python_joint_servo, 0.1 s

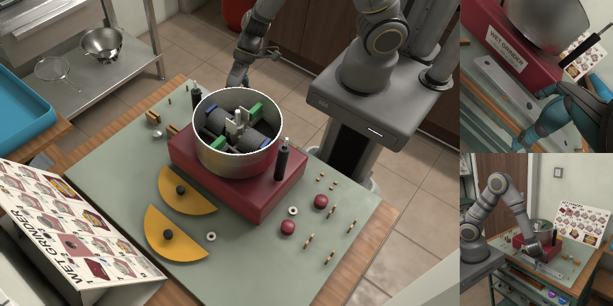R joints 49 28 -18 128 80 44 -134, 291 -257 56, 0 7 -100, 100 2 0, 81, tips 13 -10 103, 20 86 105, 6 90 105. Torso joints 570. Base. Camera 883 211 828, -45 -38 -81, -64 76 0
arm.servo_j([0.855, 0.490, -0.313, 2.237, 1.398, 0.768, -2.341])
arm.gripper.move(0.081)
arm.move_thumb(0.013, -0.010, 0.103)
arm.move_index(0.020, 0.086, 0.105)
arm.move_middle(0.006, 0.090, 0.105)
torso.move(0.570)
base.move(0.000, 0.000, 0.000)

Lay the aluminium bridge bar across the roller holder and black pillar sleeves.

arm.servo_j([0.856, 0.499, -0.309, 2.238, 1.414, 0.763, -2.358])
arm.move_thumb(0.013, -0.010, 0.104)
arm.move_index(0.020, 0.089, 0.104)
arm.move_middle(0.006, 0.089, 0.105)
